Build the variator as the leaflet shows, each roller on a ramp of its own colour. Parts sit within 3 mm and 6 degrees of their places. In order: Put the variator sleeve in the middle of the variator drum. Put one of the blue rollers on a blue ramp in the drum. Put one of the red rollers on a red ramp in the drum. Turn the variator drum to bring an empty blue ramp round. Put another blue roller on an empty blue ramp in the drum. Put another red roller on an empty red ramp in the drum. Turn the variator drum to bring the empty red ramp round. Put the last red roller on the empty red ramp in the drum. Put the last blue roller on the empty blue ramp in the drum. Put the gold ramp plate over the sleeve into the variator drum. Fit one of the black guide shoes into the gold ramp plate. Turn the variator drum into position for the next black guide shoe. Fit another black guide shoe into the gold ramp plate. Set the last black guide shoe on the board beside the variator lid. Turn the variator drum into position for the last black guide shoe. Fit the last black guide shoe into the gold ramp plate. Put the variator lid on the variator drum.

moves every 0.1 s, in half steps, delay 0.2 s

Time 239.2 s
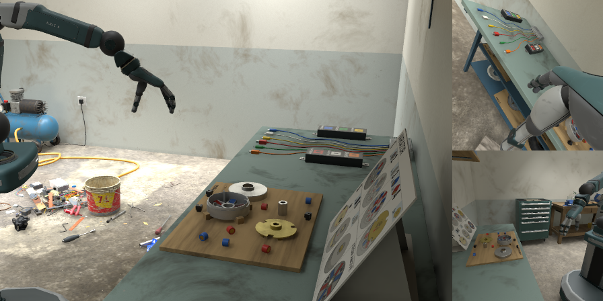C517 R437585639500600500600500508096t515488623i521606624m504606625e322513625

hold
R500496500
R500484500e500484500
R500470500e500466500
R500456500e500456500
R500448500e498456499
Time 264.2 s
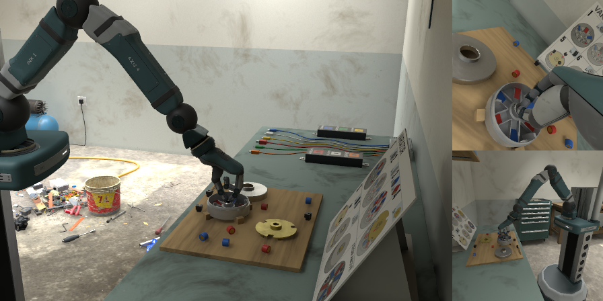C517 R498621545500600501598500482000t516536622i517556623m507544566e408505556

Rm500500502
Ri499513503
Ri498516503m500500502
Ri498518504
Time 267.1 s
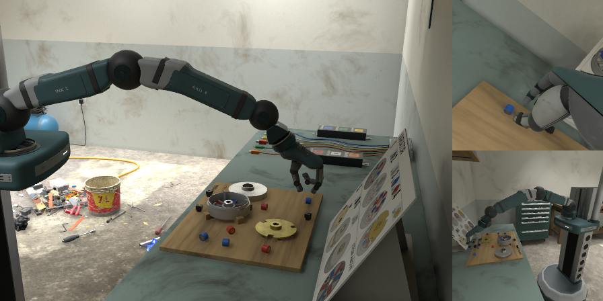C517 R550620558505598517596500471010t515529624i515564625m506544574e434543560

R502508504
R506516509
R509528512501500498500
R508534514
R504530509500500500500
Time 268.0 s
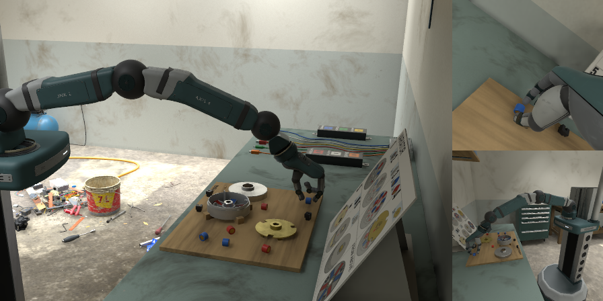C517 R552628561505598518596500471010t515529624i515564625m506544574e436549561

Rt500505500i500495500
hold
Ri500495500
Rt500504500i501495500
Rt500501500i501498500
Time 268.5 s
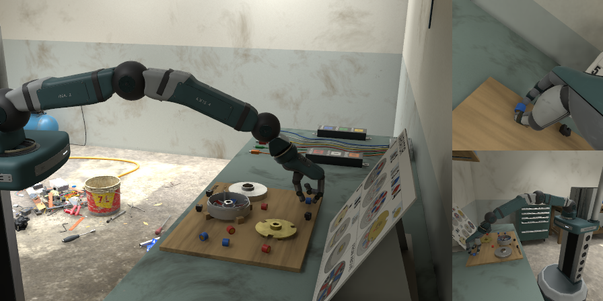C517 R552628561505598518596500471005t515533624i516560626m506543574e436549561

Rt500505498i501495498m500500498
Rm500500497
Rt500507498i500494498
Rm500500497
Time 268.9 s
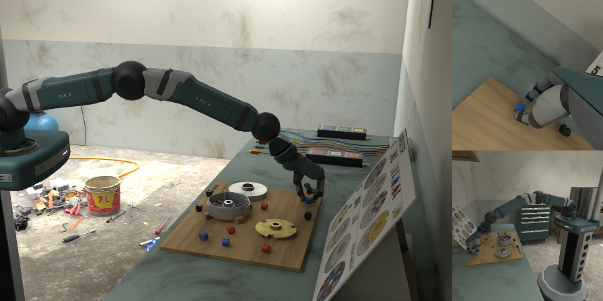C517 R552628561505598518596500471003t515533624i516559625m506544573e436549561

Rm500500497
Rm500500497
R500492500
R500478500m500500497
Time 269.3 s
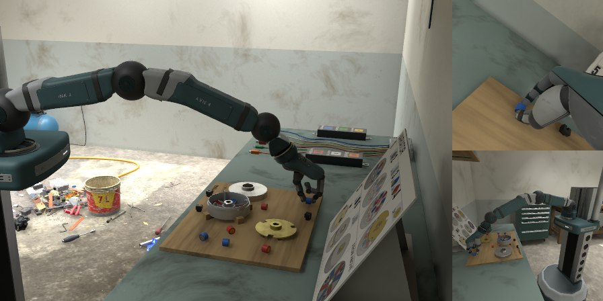C517 R552628561505598518596500471003t515534624i516559625m506544570e436549561

R487458499
R466440494
R440442487497500501500
R413466482496498502500
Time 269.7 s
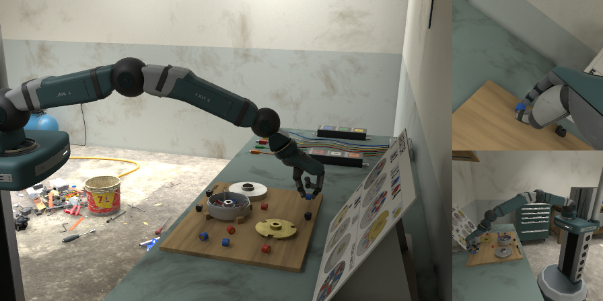C517 R550622561505598517596500471003t515534624i516559625m506544567e433540561

R398488480496498502500
R393496479496500502500
R395498480496500502500
R395500480496500502500
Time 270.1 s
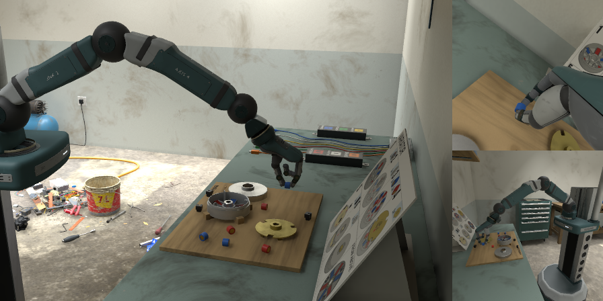C517 R531615557505599515596499472003t515534624i516559625m506544567e421518559

R396504479
R400508479498502503500
R423514484498500503500
R455522489498500503500
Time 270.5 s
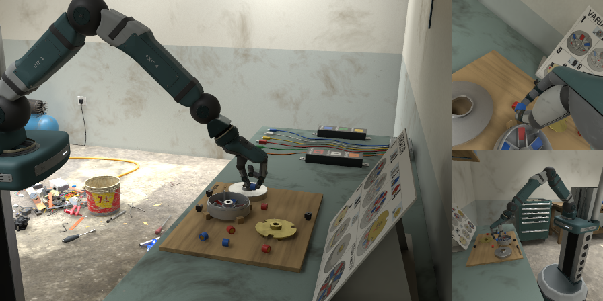C517 R511615553505599513596499471003t515534624i516559625m506544567e412508558

R480520495
hold
R498502499
Rt502506499
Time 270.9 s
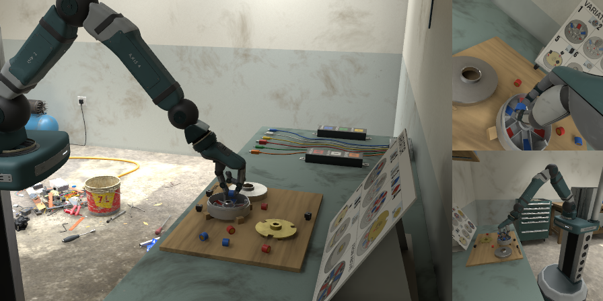C517 R499619550503599512596500471003t515534624i516559625m506544567e407504558

hold
R500506500
R500518500502504497500
R501524498503504495500
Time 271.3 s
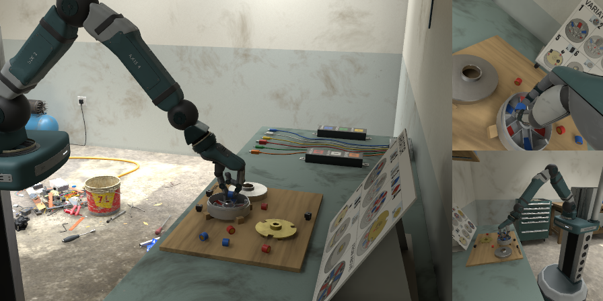C517 R499619550503599512596500471003t516534624i516559625m506544567e408505558

R501524498
R500516500t500503499i501497499
R500508500t499500500i500499500
Rt500498500i500502500
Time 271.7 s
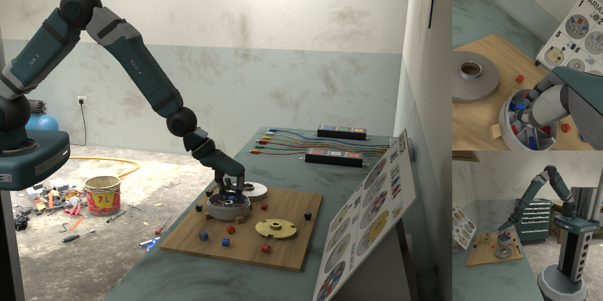C517 R499624550505599513595499469003t516534625i516559625m506544567e410507557

R500500500t500496500i499504500
Rt500495500i499505500
hold
Rt499496500i499505500
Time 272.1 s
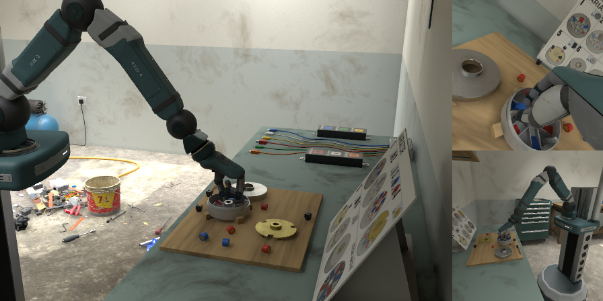C517 R499624550506599513595499469005t517532624i516560625m506544567e410507557

hold
Rt499497500i499505500
Ri499505501
Rt498497500i499505501
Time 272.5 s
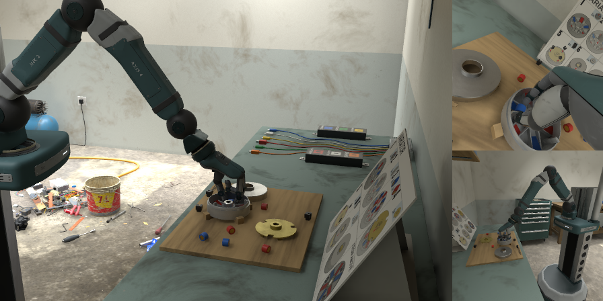C517 R499624551506599513595499469009t517529624i515563624m506544567e410507557

Rt497499500m500500508
Rt498504500i500499500m500500506
R499494497t498505499m500500502
R499482497i501498499m500500497
R504466490500502500500i500498500
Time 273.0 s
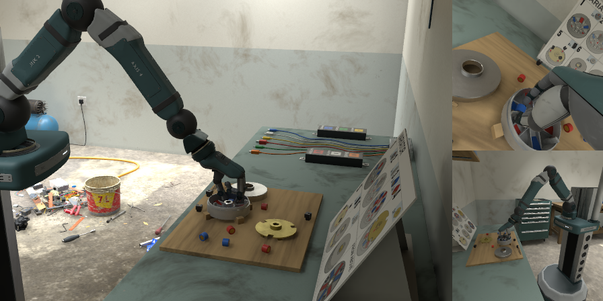C517 R499624550506599513595499469007t516532624i516563625m506544572e410507557

R507456476500506500500t500496501i500502501m500500502
R515462453500510500500i499503501m500501503
R523480425500514500500
R528494405502516501500m500500502
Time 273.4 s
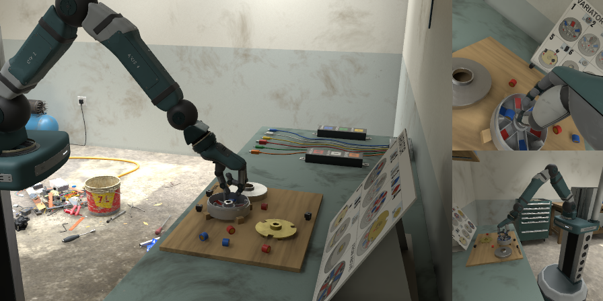C517 R501617547506599513594498466006t515532624i516562625m506543570e407504557

R529498398502518501500m500500502
R528498397500518500500
R528500397500516500500
R528502397500516500500m500500501
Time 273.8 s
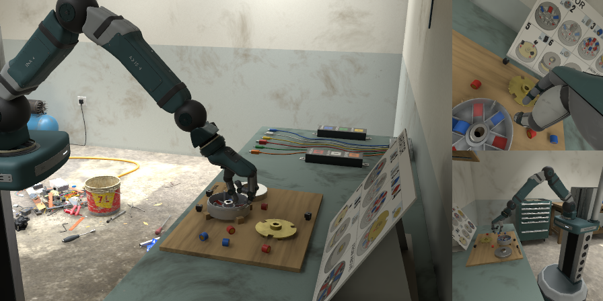C517 R507615525507599513589500454010t515529624i515564625m506544573e410509548

R528502397500516500500
R524504400500514500500
R522508406500514500500
R519516427499510497500
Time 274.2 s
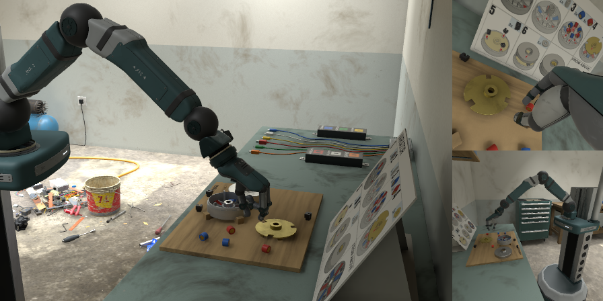C517 R514615503508599513583501444010t515529624i515564625m506544574e415517539

R510522457499506497500
R503518480
R500508493
hold
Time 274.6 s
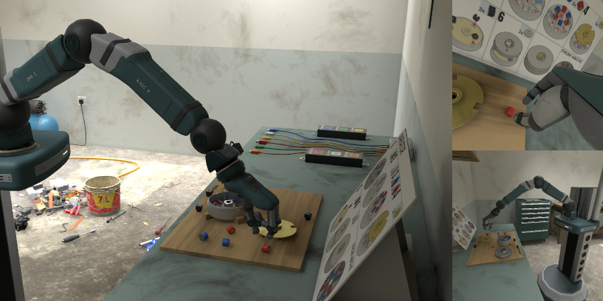C517 R517619493509599512580500439010t515529624i515564625m506544574e418523534

hold
R500500500
R502504504
R505510508
R508520510500498500500
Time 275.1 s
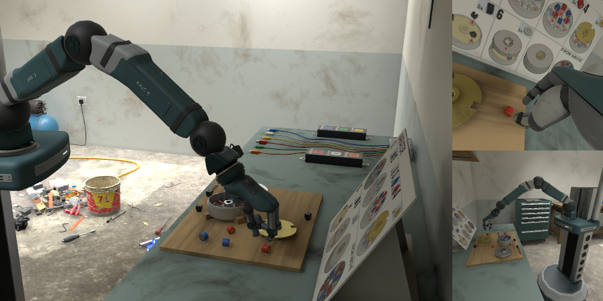C517 R516620492509599512580500439010t515529624i515564625m506544574e418524534

R511532513
R507534511
R503526507500500500500
R502516501
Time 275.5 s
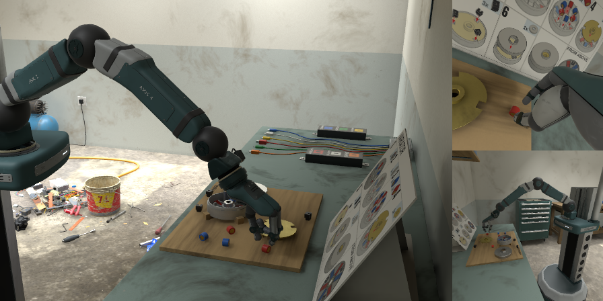C517 R518625495509599513580500440010t515529624i515564625m506544574e420527534

hold
hold
Rt500505500i500496500
hold
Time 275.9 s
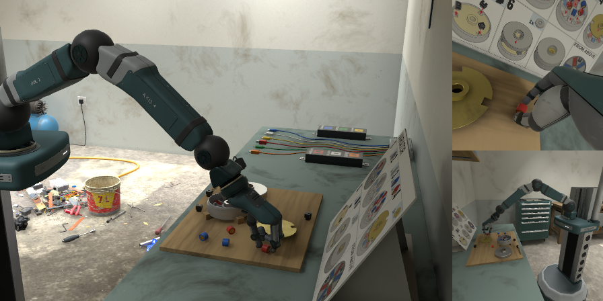C517 R519628495509599513580500440010t515529624i515564625m506544574e421528534

Ri500496500
Rt500504500i501496500
Rt500499500i500499500
Rt500503499i500496499m500500499
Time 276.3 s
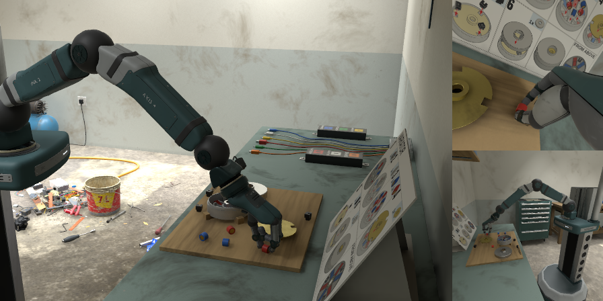C517 R519628495509599513580500440004t515533624i515561625m506544574e421528534

Rt500505498i500496498m500500497
Rt501507498i501495498
Rm500500497
Rm500500497
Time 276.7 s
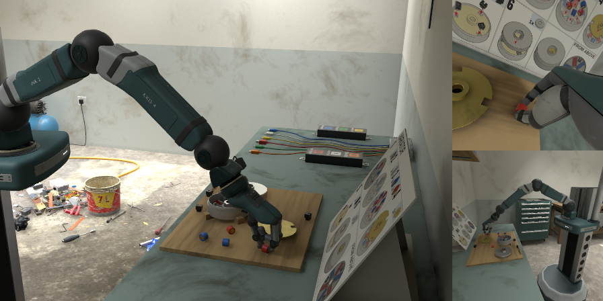C517 R519628495509599513580500440003t515534624i516560625m507544573e421528534

Rt500505499m500500497
R500498500m500500497
R500486500
R498472503m500500497
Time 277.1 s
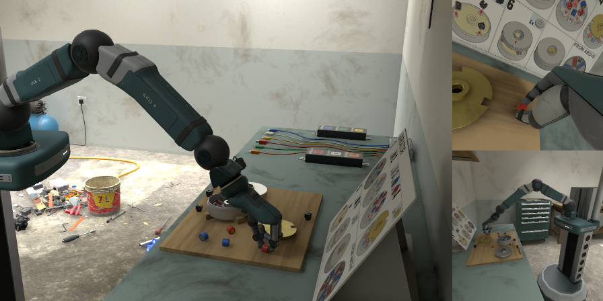C517 R519628495509599513580500440003t515534624i516560625m507544569e421528534

R491450515500496500500
R482438533497492501500
R471450559496488502500
R460474581495484504500
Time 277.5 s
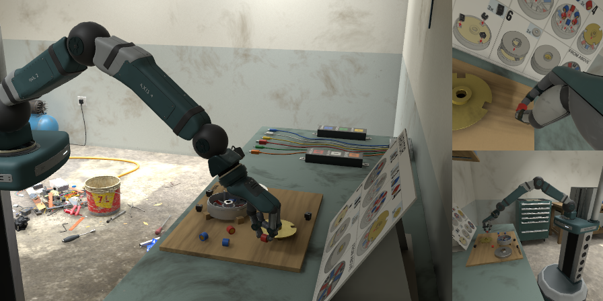C517 R517618499509599512582499443003t515534624i516560625m507544566e417521537

R455490589495480504500
R454498591495480504500
R453500593495478504500
R455502592495478504500
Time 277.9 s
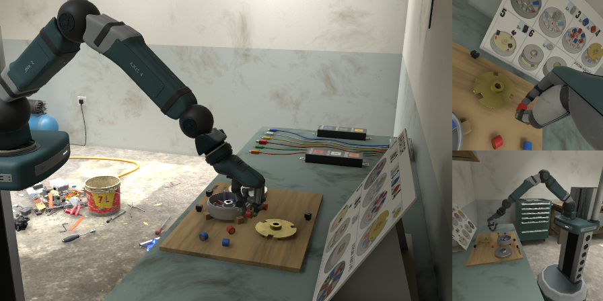C517 R507615517506599509589499454003t515534624i516560625m507544566e411510545

R458506587495480504500
R464512579496482502500
R476518555498486503500
R487520529
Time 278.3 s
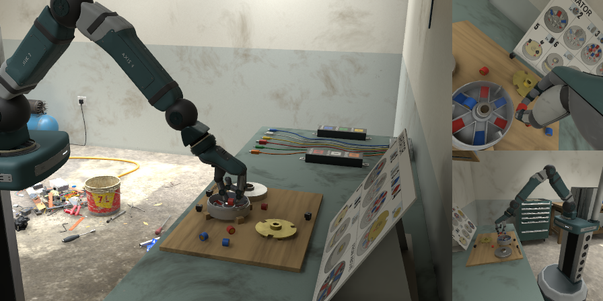C517 R497616534503600505595499469003t515534624i516560625m507544566e405503552

R495514511500498500500
hold
hold
R502500501
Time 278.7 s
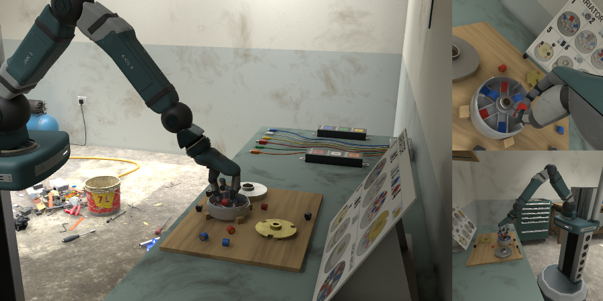C517 R496619538502600505596500472003t515534624i516560625m507544566e406504553

hold
hold
R500510500502502501500t501505498i500496499
R500522500504506500500
R500526500
